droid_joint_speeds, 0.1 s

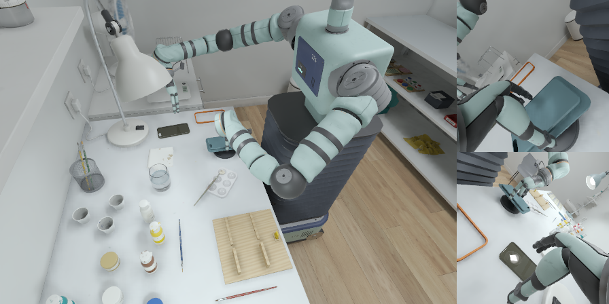R joints 60 45 -42 61 130 -96 -50, 567 -215 101, 0 2 -100, -10 99 2, 81, tips 12 -8 104, 17 87 105, 3 87 105. L joints 55 38 -63 107 88 -66 -2, 386 1 56, -3 1 -100, -1 100 1, 52, tips 13 4 104, 12 -83 105, 5 -38 55. Torso joints 227. Base. Camera 546 694 756, -17 -66 -73, -98 21 4

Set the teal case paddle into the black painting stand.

[0.00, 0.00, 0.00, 0.00, 0.00, 0.00, 0.00, 0.00, 0.000, 0.000, 0.000, 0.000, 0.000, 0.000, 0.000, 0.000, 0.000, 0.00, 0.00, 0.00, 0.00, 0.00, 0.00, 0.00, 0.34, 0.000, 0.000, 0.000, 0.000, 0.012, -0.001, 0.000, 0.003, 0.011, 0.000, 0.000, 0.000, 0.00]
